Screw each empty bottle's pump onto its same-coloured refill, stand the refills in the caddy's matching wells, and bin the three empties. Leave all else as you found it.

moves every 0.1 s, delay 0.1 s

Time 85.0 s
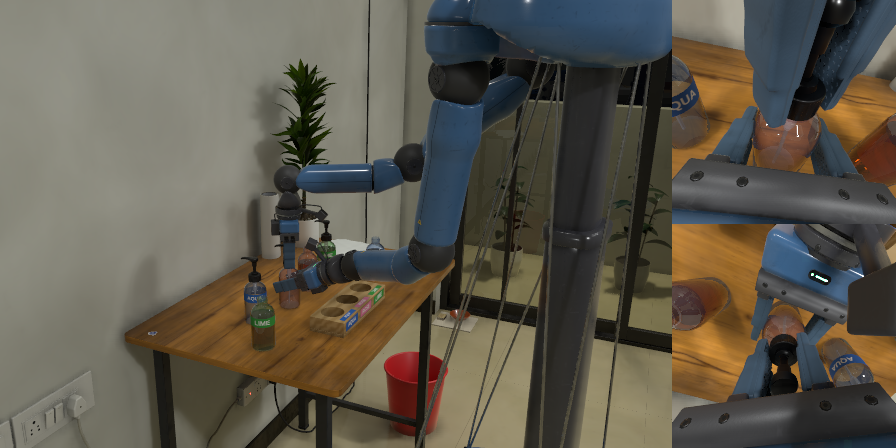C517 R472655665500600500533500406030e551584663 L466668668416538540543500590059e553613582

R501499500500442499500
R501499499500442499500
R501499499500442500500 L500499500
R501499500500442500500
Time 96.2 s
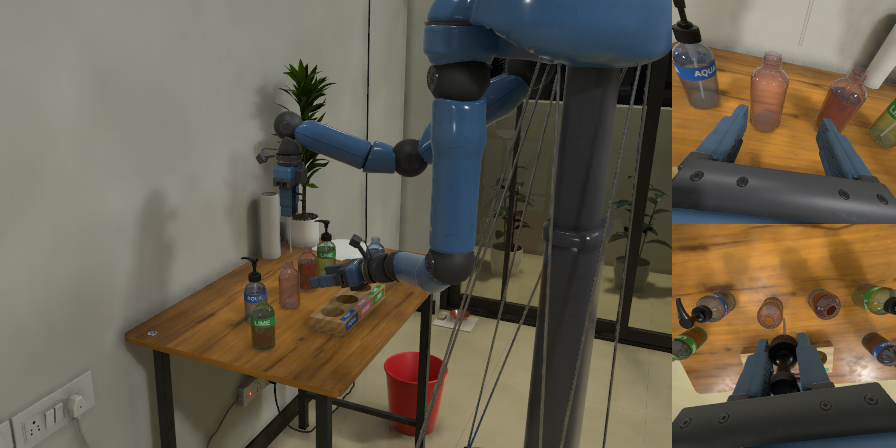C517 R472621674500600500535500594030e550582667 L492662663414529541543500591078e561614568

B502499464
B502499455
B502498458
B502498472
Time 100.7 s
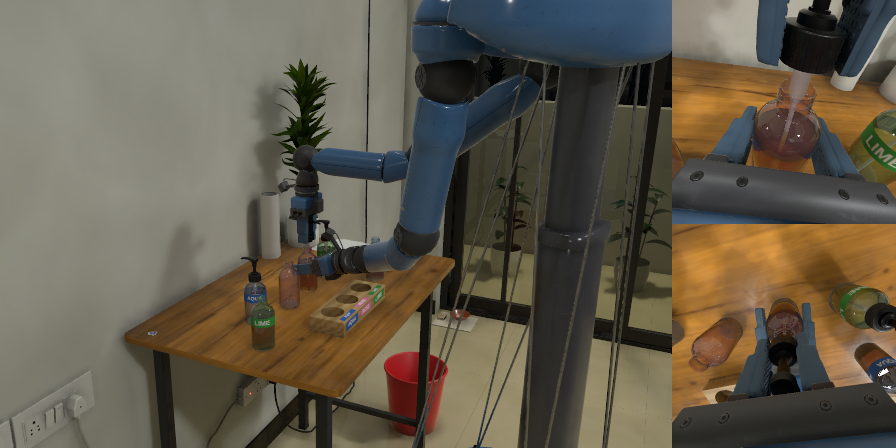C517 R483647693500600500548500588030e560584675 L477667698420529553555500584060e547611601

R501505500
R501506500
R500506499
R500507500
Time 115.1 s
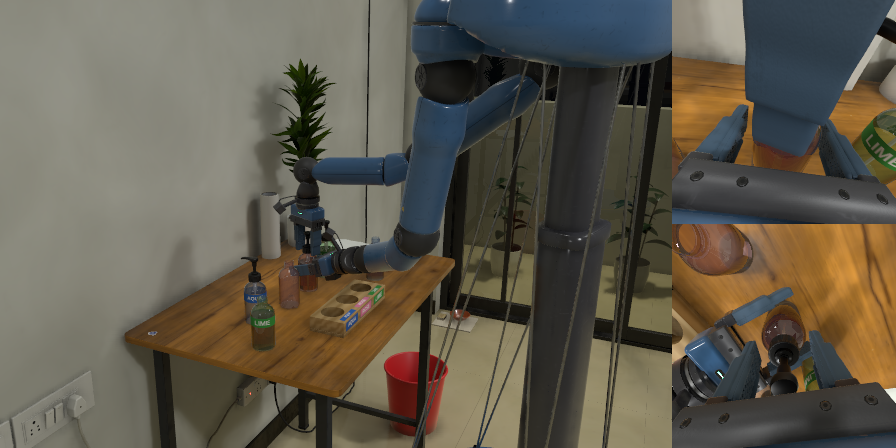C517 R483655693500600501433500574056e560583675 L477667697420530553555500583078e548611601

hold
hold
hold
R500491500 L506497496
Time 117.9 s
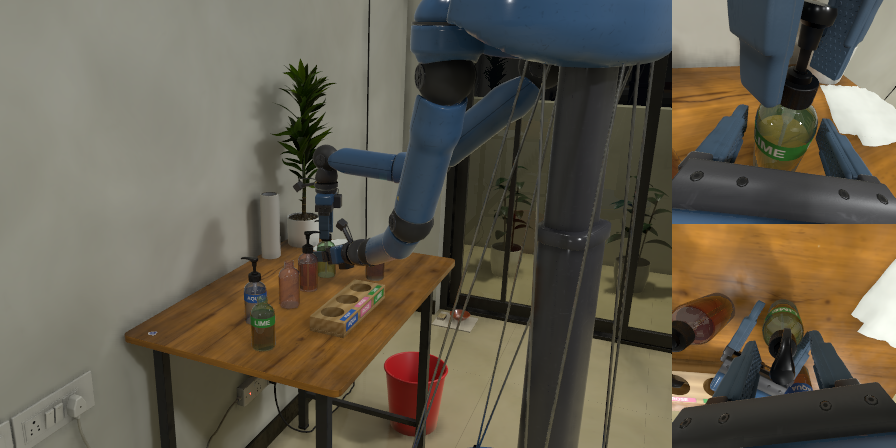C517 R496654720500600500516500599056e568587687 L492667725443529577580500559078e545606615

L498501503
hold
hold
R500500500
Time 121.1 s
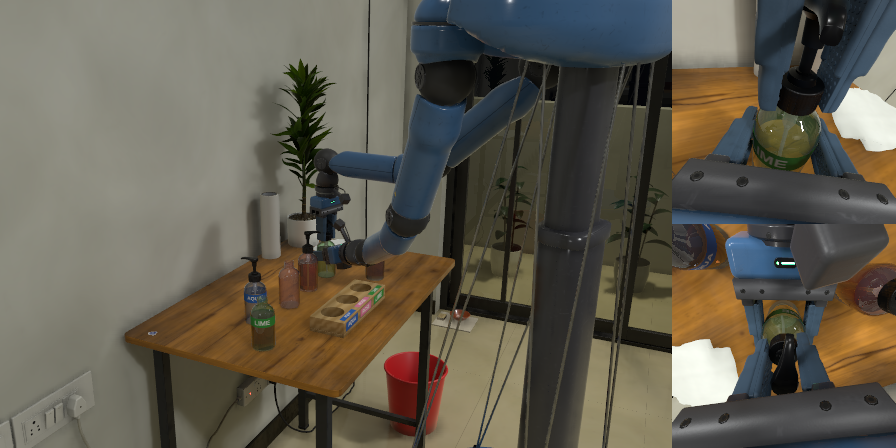C517 R496654720499600500442499419030e568588687 L492667725443529577580500559059e544605617

R500499500501442500500 L500500500
R500499500501442500500
R500499500501442499500
R500499500501442500500
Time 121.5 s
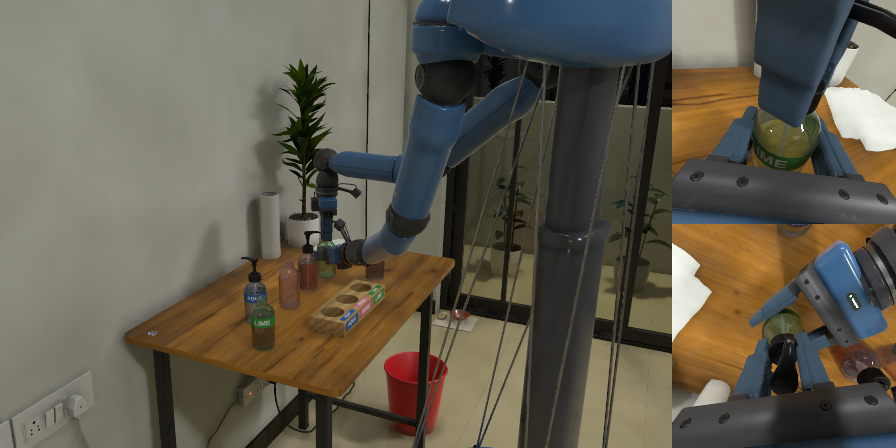C517 R496654720500600500526500403030e568588687 L492667725443529577580500559059e544605617

R500499500501442500500
R500499500501442500500
R500499500501442500500
R500499500500442500500
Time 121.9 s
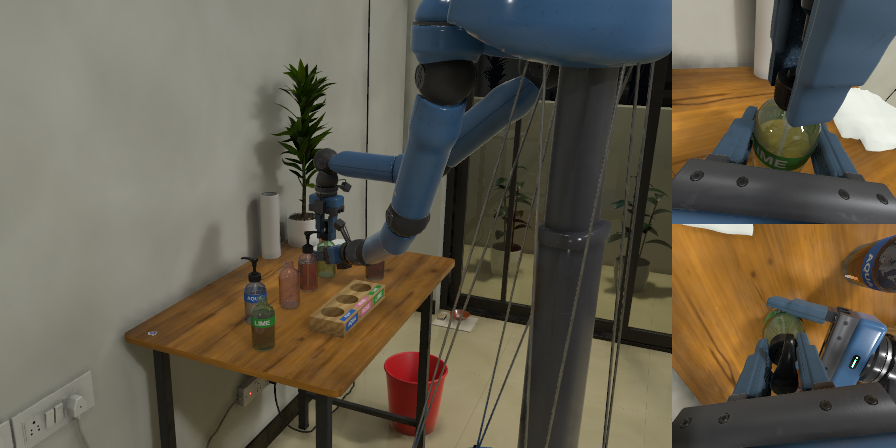C517 R496654720500600500591500459030e568587687 L492667725443529577580500559059e544605617

R500499500500442500500
R500499500500442500500
R500499500500442500500
R500499500500446500500
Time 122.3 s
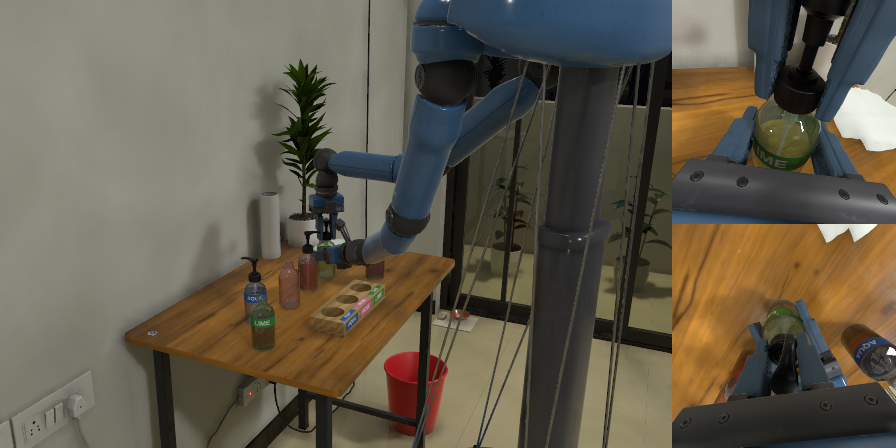C517 R496654720500600500584500554030e568587687 L492668725443530577580500559059e544605617

R500499500500466500500
hold
hold
hold
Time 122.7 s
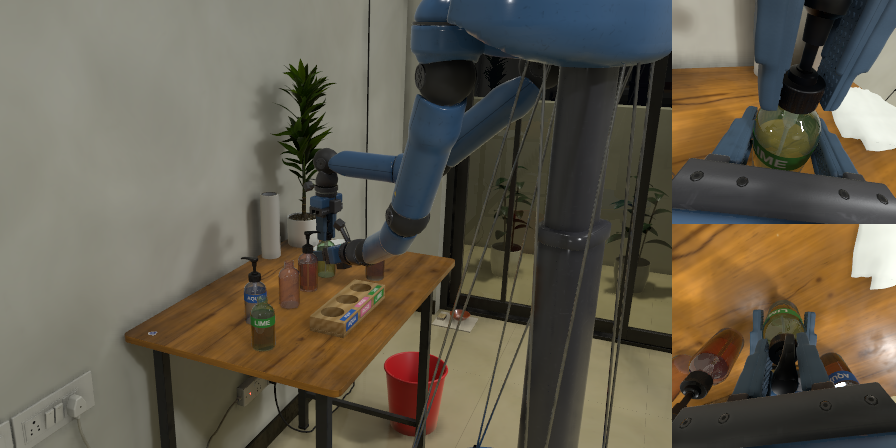C517 R496654720500600500565500576030e568587687 L492668725443530577580500559059e544605617

R500499500500500500510
R500499500500500500509
hold
hold
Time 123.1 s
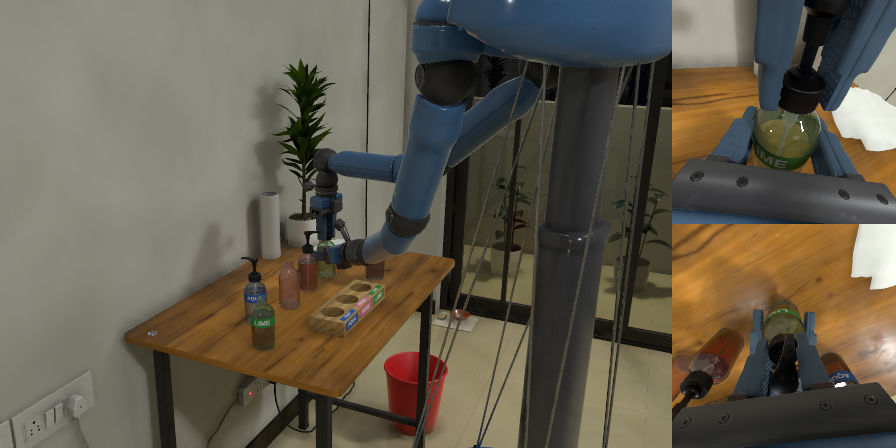C517 R496654720500600500565499576030e568587687 L492668725443530577580500559059e544605617

hold
hold
hold
hold
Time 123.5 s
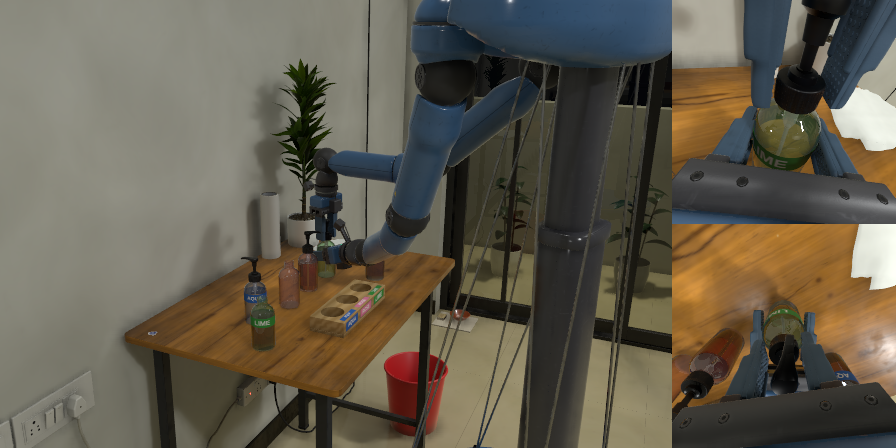C517 R496654720500600500565500576039e568587687 L492668725443529577581500559059e544605617

R500500500500513500500
R500500500500536501500
R500500500500553501500
R501500499500558500500
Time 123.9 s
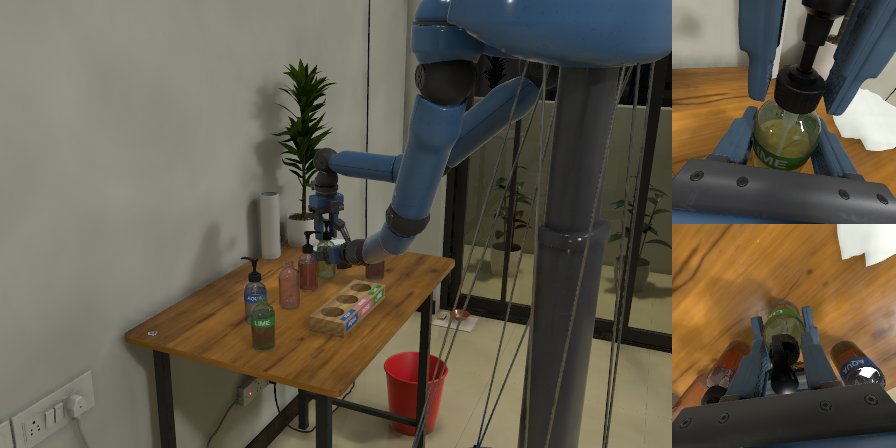C517 R496654720500600500593500538039e568588687 L492668725443530577581500559059e544605617

R500499500500558500500
R500499500500558500500
R500500500500558500500
R500500500500558501500
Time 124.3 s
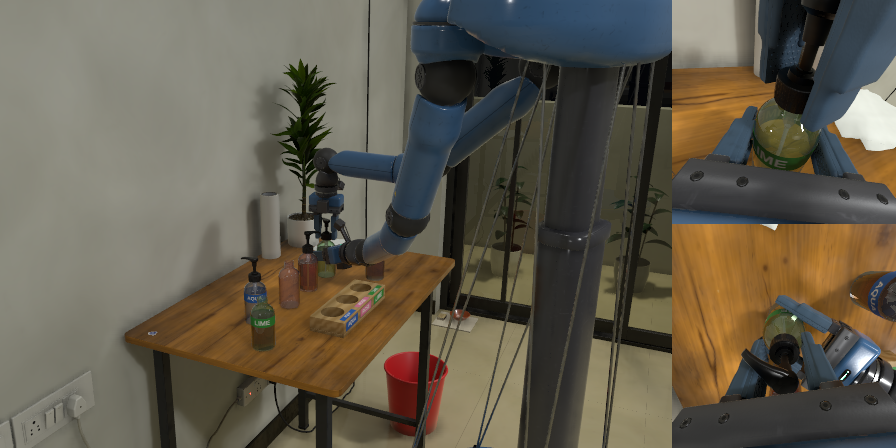C517 R496654720500600501593500462039e568587687 L492668725443529577581500559059e544605617

R500500500500558501500
R501500500499558500500
R500499500499558500500
R500500500500558500500
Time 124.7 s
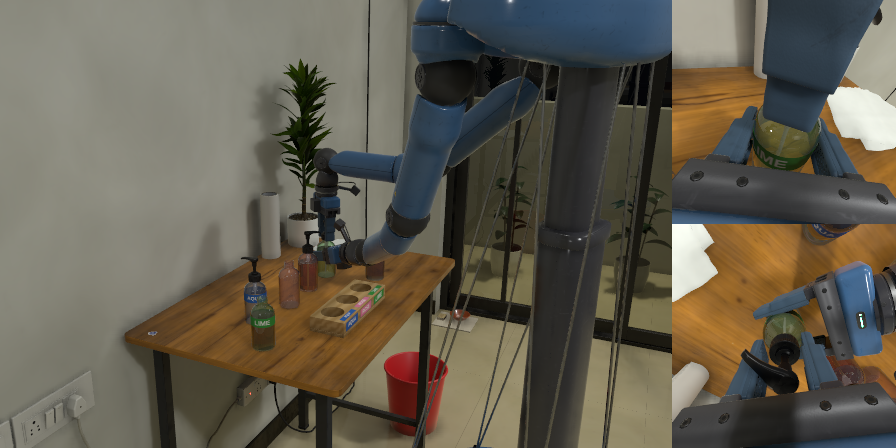C517 R496654720500600500530500405039e568587687 L492668725443529577581500559059e544605617

R500500499500559500500
R500500499500558500500
R500500500500558500500
R500500500500558501500
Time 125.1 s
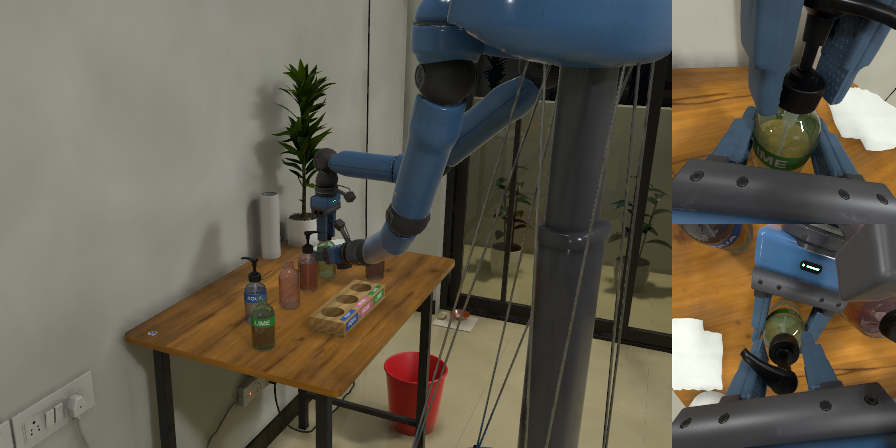C517 R496654720500600500445500417039e568587687 L492668725443529577581500559059e544605617

R500499500500558501500
R501499500500558500500
R500499500500558500500
R500500500500558500500
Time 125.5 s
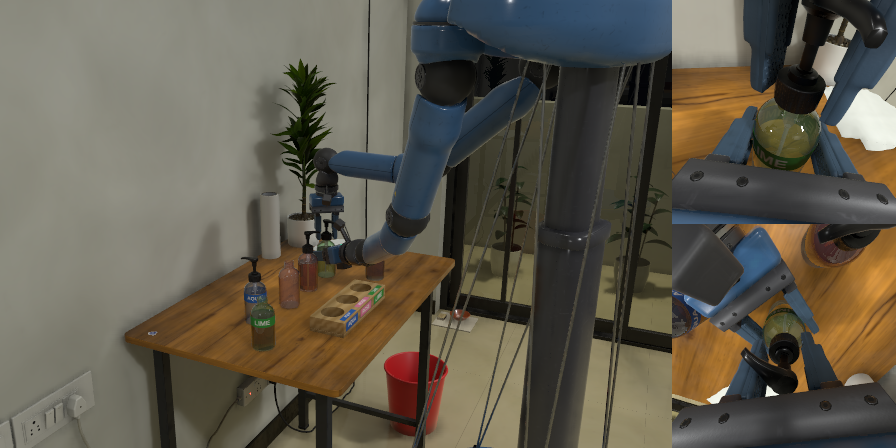C517 R496654720500600500400500490039e568587687 L492668725443530577581500559059e544605617

R500500500500545501500
R500500500500522501500
hold
hold
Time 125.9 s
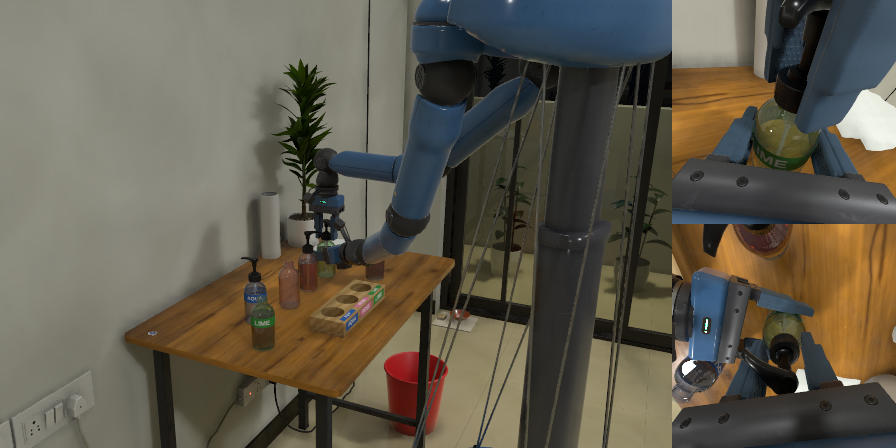C517 R496654720500600500409499542039e568588687 L492668725443530577581500559059e544605617

R500499500500500500461
hold
R500500500
hold
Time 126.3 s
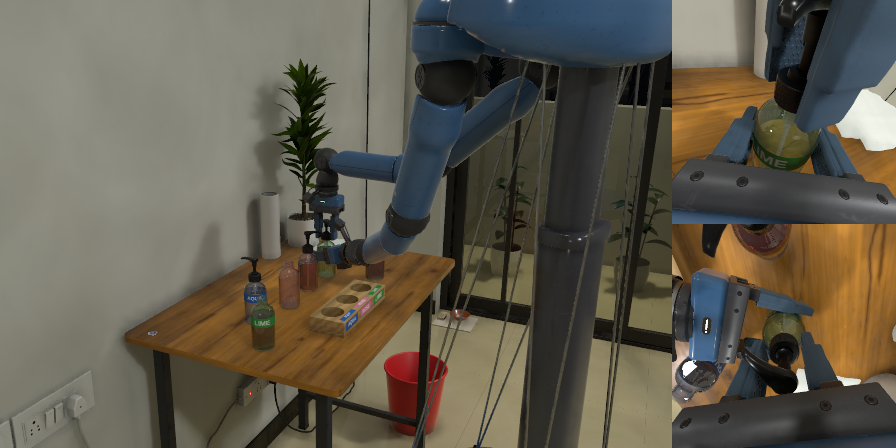C517 R496654720500600500409499542039e568588687 L492668725443530577581500559059e544605617

hold
hold
hold
hold
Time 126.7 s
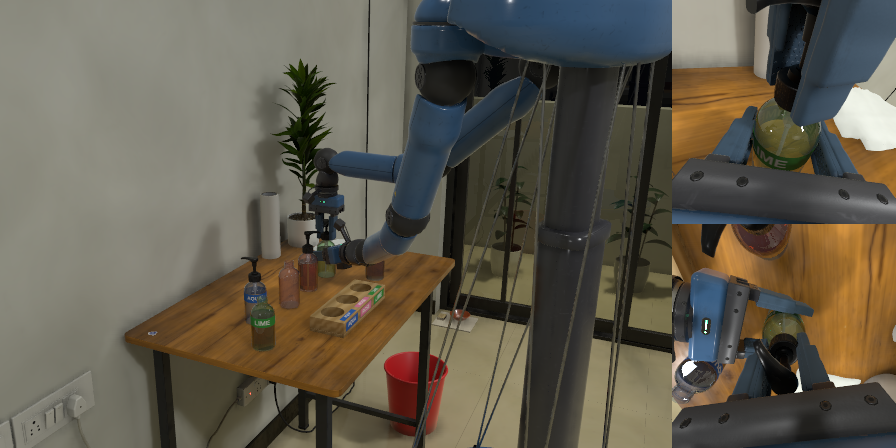C517 R496654720500600500409499542030e568588687 L492668725443530577580500559059e544605617

R500500500500496500500
R500499500500475500500
R500499500500453500500
R500499500500444499500
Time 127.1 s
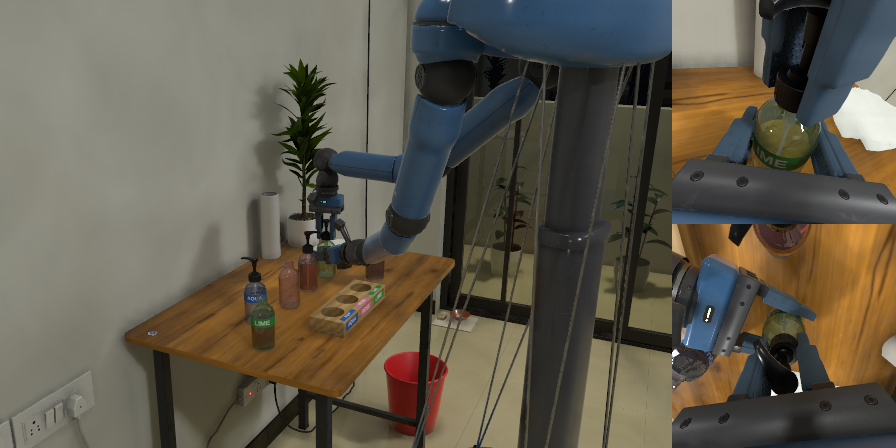C517 R496654720499600500400499506030e568588687 L492668725443530577580500559059e544605617

R500499500500442499500
R500499499500442500500
R501499499500442500500
R501499500501441499500
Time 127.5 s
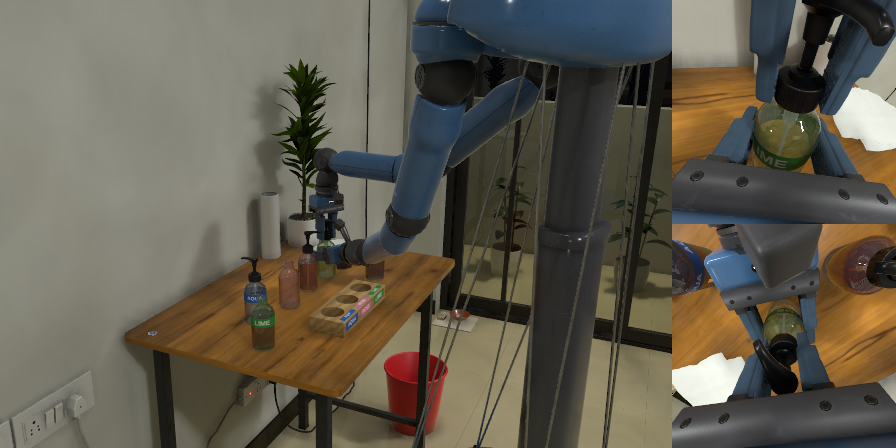C517 R496654720499600500432500427030e568588687 L492668725443529577580500559059e544605617

R500499500501441499500
R500499500500442499500
R500499500500442500500
R500499500501442500500
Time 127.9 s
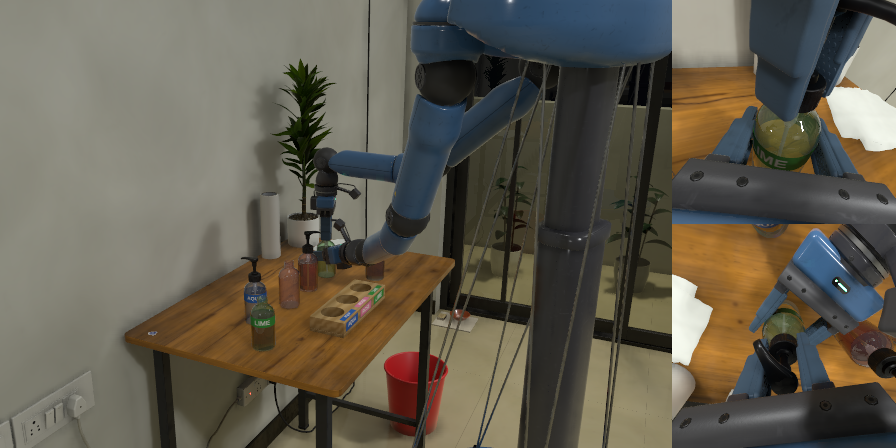C517 R496654720500600500514500401030e568587687 L492668725443529577580500559059e544605617

R501499500501441500500
R501499500501442500500
R500500500501442500500
R500500500501441500500
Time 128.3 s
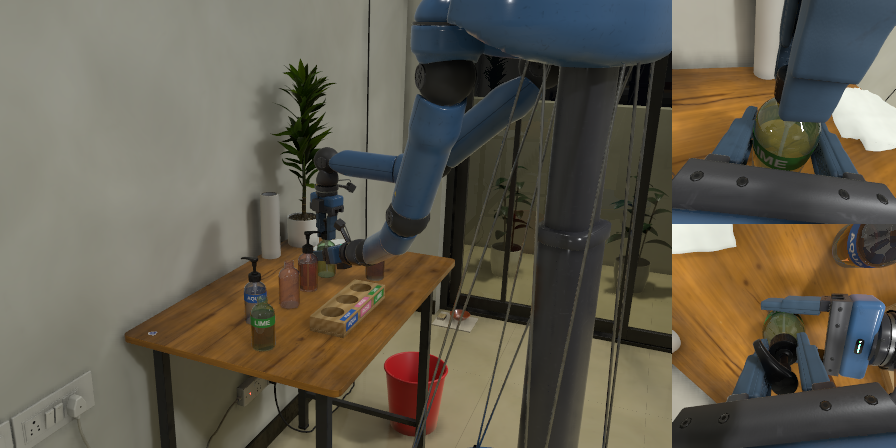C517 R496653720500600500579500439030e568588687 L492667725443529577580500559059e544605617

R500499501501441500500
R500499500501442500500
R500499500501442500500
R500500500500442500500
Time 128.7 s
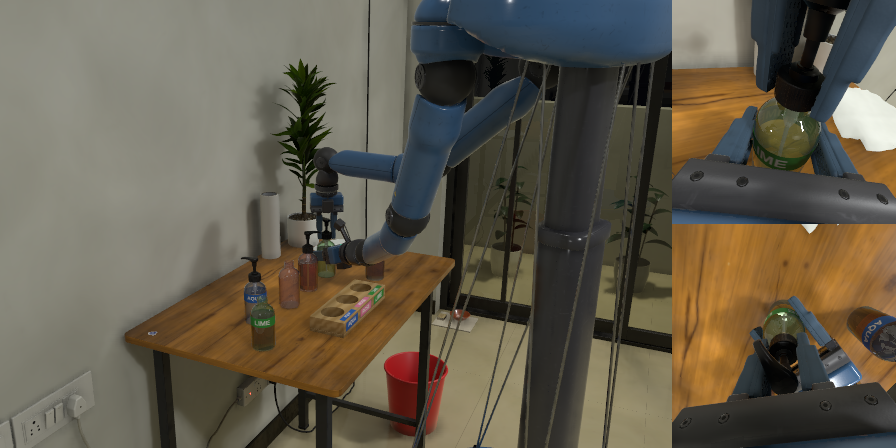C517 R496653720500600500597500523030e568588687 L492668725443529577580500559059e544605617

R500499500500446500500
R500496500500466500500
R500495500
R500496500
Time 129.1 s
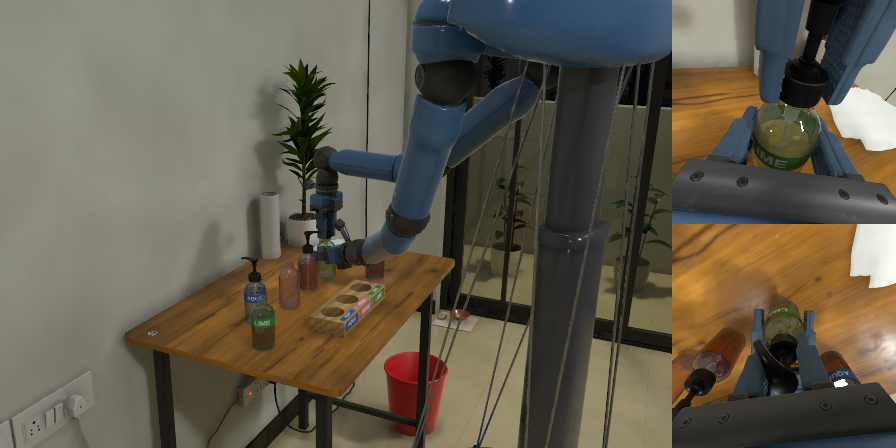C517 R496652720500600500565500576030e568588687 L492668725443530577581500559059e544605617

R500498500500500500500
hold
hold
R500497499 L500500500500500500519
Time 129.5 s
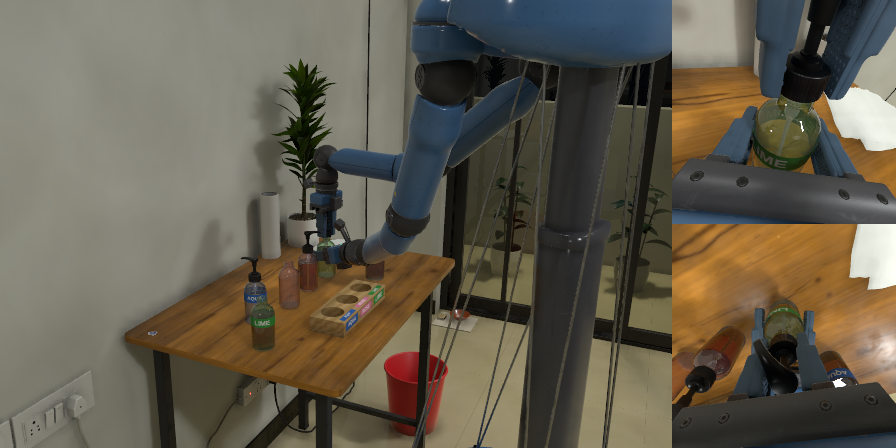C517 R496652720500600500565500576030e568588687 L492668725443529577580500559059e544605617

R501493499
R501486500
R500478501
R500470500
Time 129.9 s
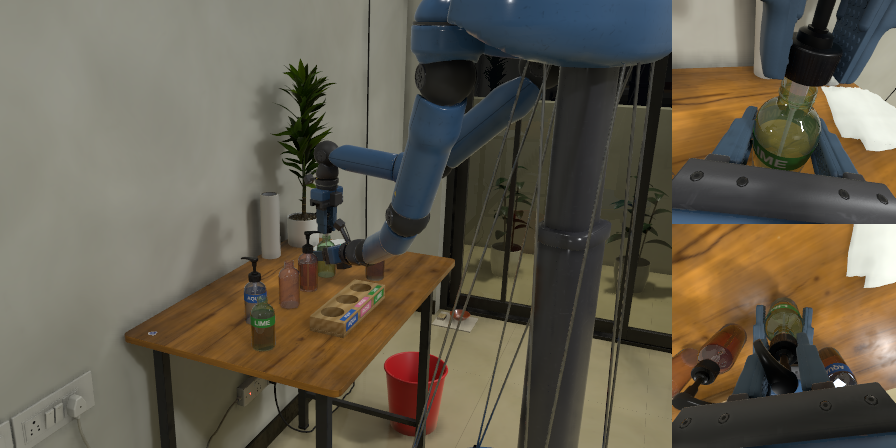C517 R496647720500600500565500576030e569588686 L492668725443530577580500559066e544605617

R500464499 L501499499
R500463499 L505496493
R500466500 L511494485
R500471499 L518490474
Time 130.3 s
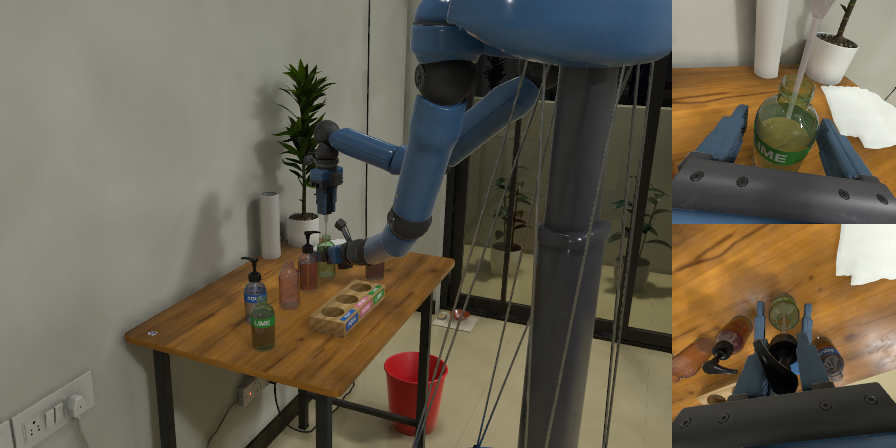C517 R496630720500600500565500576030e567587687 L494667722443530577581500559078e546608611

R500476496 L524487466
R500487484498498498500 L525489462501499500500
R500500470496495497500 L521491460501498500500
R499513456495492496500 L515493456502497500500
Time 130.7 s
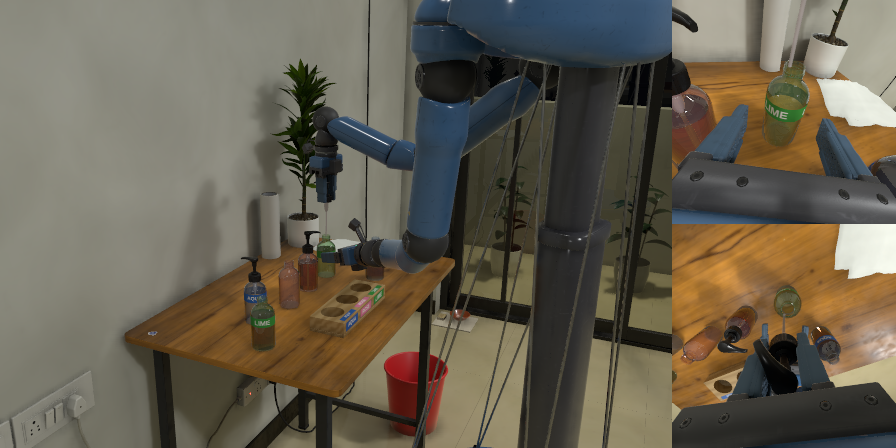C517 R496624715501600498563501578030e566586686 L503663709443530576580499560078e552613595

R498519447495490496500 L508494452502496500500
R496515444497489496500 L498493446502493500500
R492507446500489497500 L488492442501490500500
R484495451503489500500 L478492442500488500500
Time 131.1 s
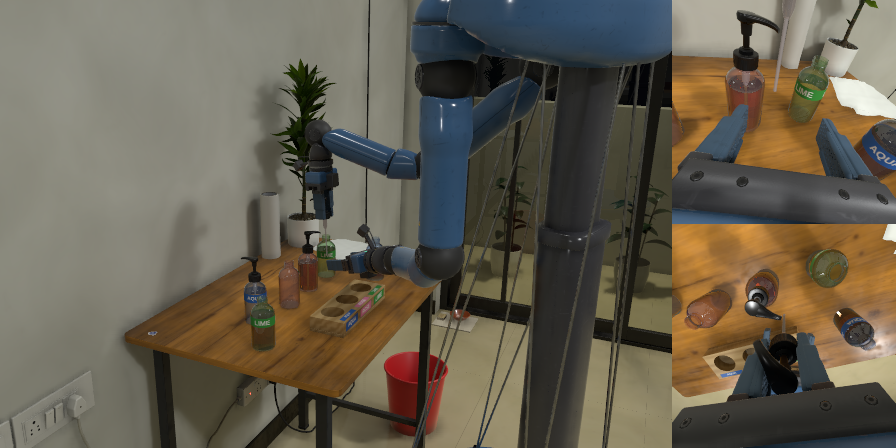C517 R494631693508599494550501586030e566588677 L505660686437529572575498566078e556614574

R477485455505489503500 L472493445500486501500
R474480455504489505500 L472494449499486501500
R476481455502490506500 L476494455498488501500
R482485462500492505500 L483495467499491501500
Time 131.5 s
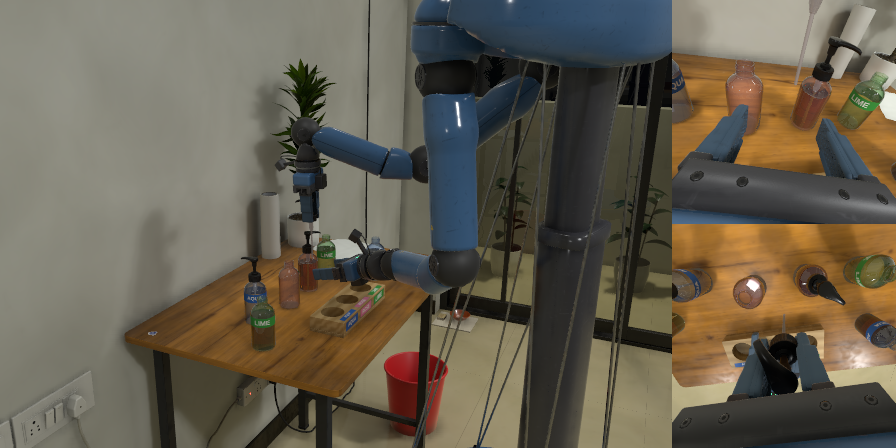C517 R485624672504600501535498594030e560585666 L494657663424529559561499579078e562612559

R489492472499494503500 L491497479500494501500
R495496486 L497498490
hold
hold
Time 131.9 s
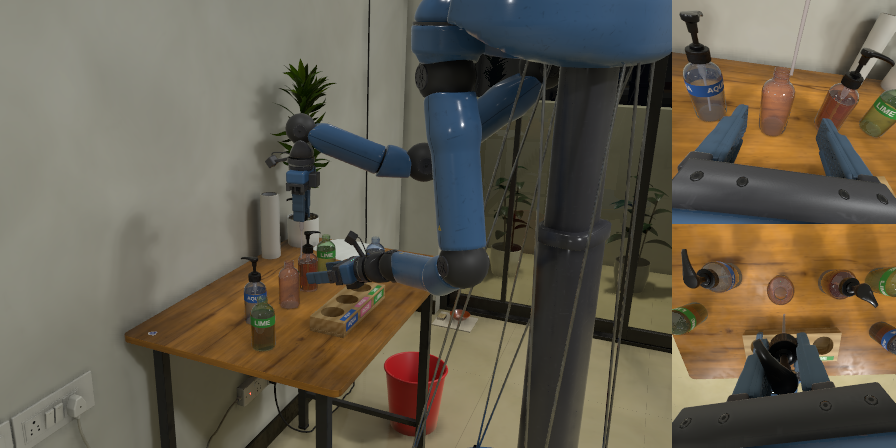C517 R481621662500600501528499596030e558583660 L491656655420529553555500583078e565610554

hold
R500500500
hold
B500503504
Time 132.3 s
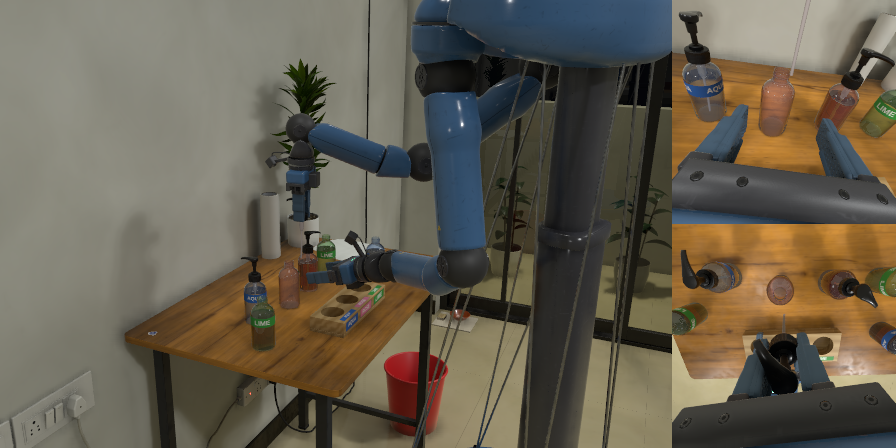C517 R481621662500600501529499596030e558583661 L491656655420529553555500583078e565610554

B499510518
L499500499 B497520535
B495529550
B494534558
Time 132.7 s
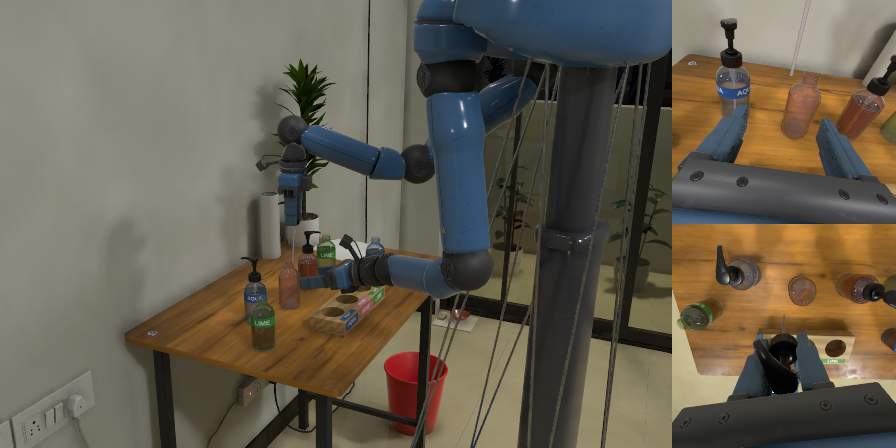C517 R474621649500600500521500598030e552583654 L485655642416529546549501587078e565610548

B494535560
L501499499500500500500 B495531555
B496524543
B497514527
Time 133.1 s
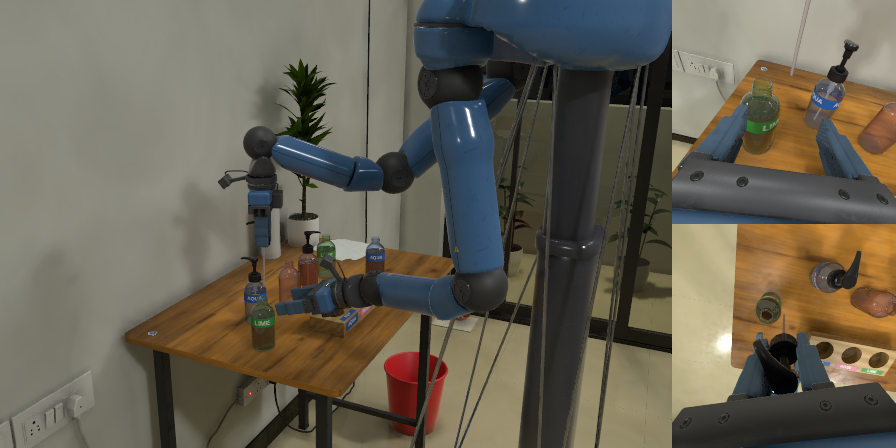C517 R460621607500600501503499600030e535583627 L472656603409529531532499595078e569610526

hold
hold
hold
hold
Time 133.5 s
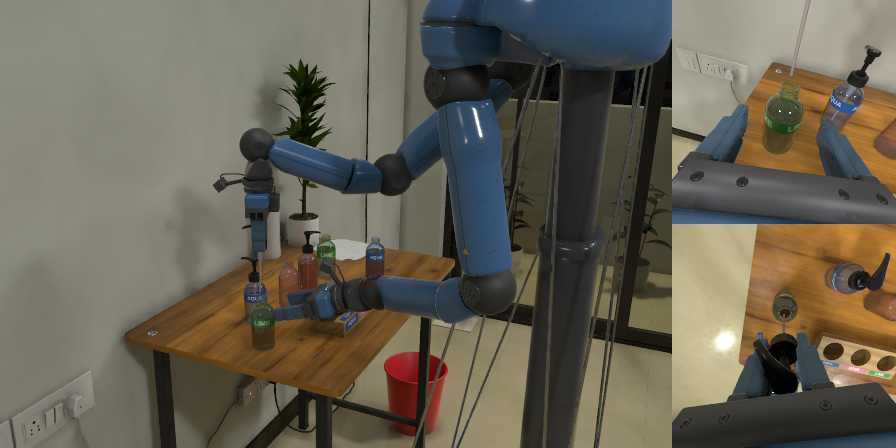C517 R460621605500600500501500600030e534583625 L472655601409529529530500595078e570610524

hold
hold
L500500499
hold
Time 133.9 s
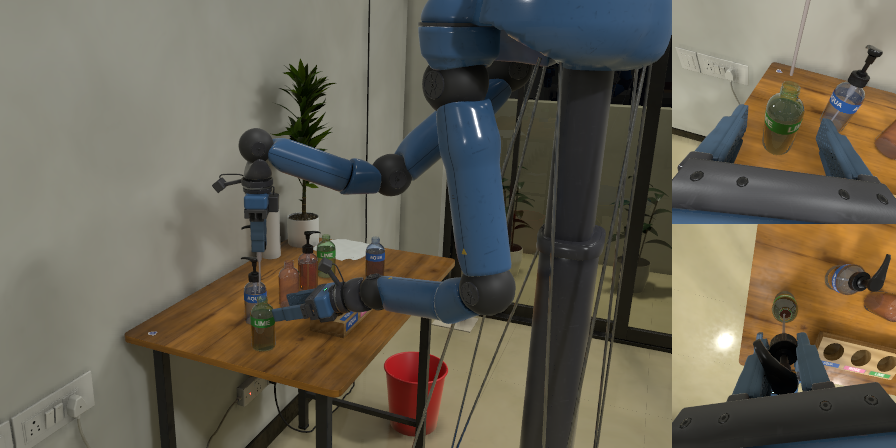C517 R460621604500600501501499600030e534583625 L472656601409529529530500595078e570610524

hold
hold
L499507501
R501500499 L498514503
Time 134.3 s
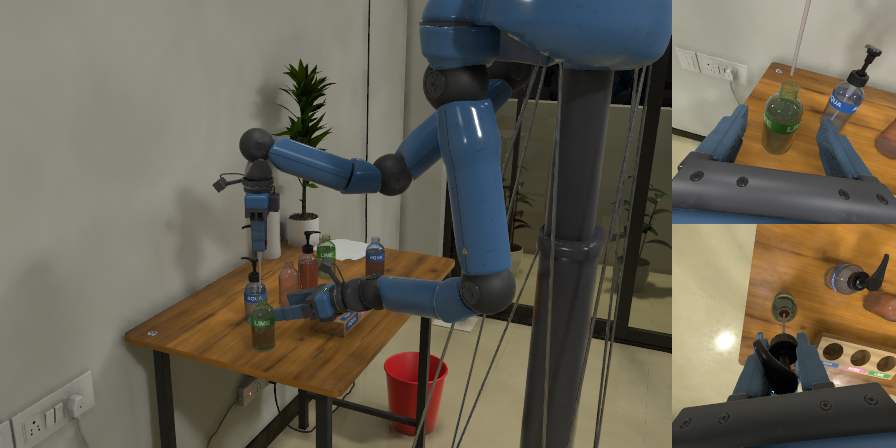C517 R460621605500600500501500600030e534583625 L472656601409529529530500595078e570610525

R502502500 L493516505
R503504501 L487516507
R503507502 L479513509
R502510501499500500500 L473511510
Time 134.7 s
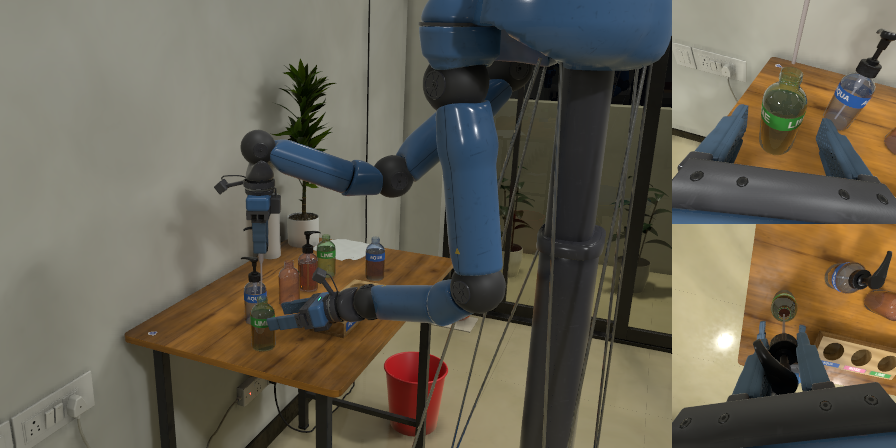C517 R461623605500600501501499600030e535584625 L467663604409529529530500595078e567612530

R501512501 L472509509
R500513500 L476507507
R500509500 L483505505
R501505499 L491503503
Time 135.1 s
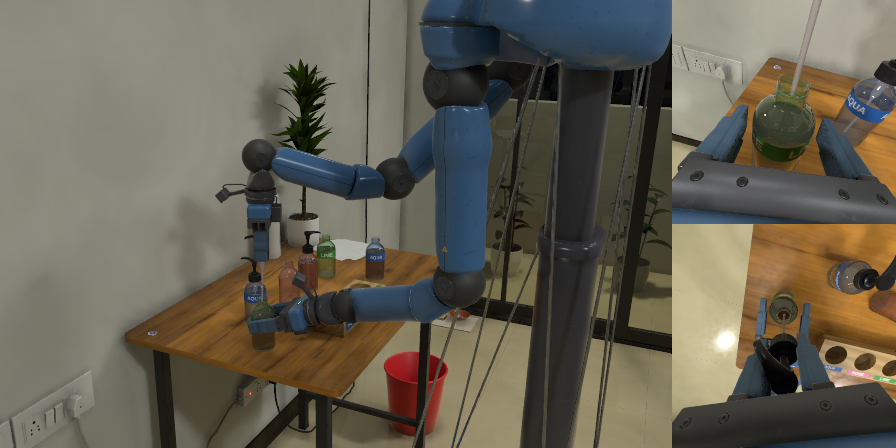C517 R461628605500600500501500600030e537585626 L456667608409529529530500595078e561614539

L497501501
R501500500
hold
hold
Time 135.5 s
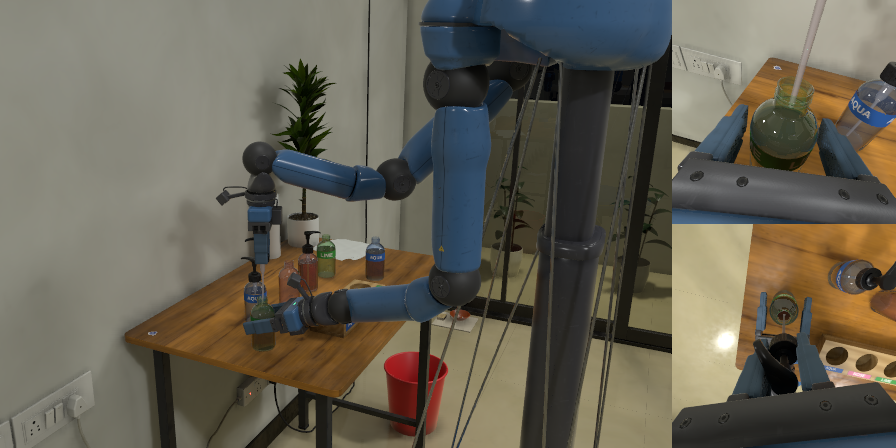C517 R461629605500600500501500600030e537586626 L454667608409529529530500595078e559614541

R499505500 L500500500500500500460
R499511500 L500500500500500500460
R499518500 L500500500500500500460
R499524501 L500500500500500500460
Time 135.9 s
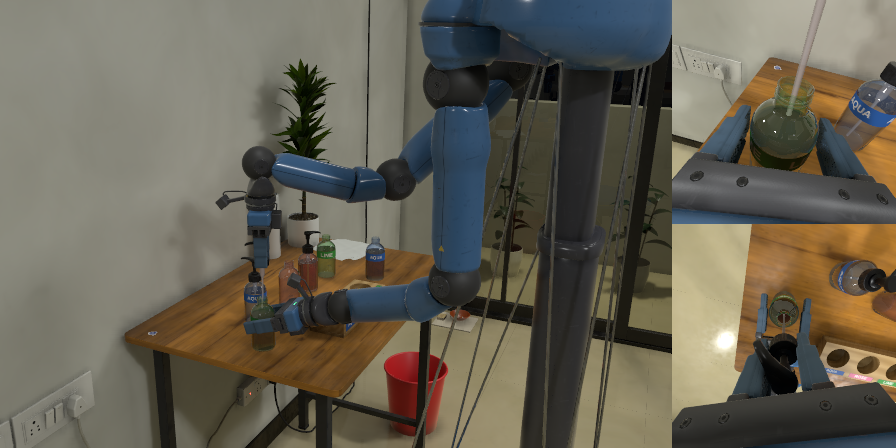C517 R461632605500600500501500600030e537586626 L454667608409529529530500595066e559614541

R499525501 L500500500500500500460
R499523500 L500500500500500500490
R500519500 L500500500500500500490
R500514500 L500500500500500500490
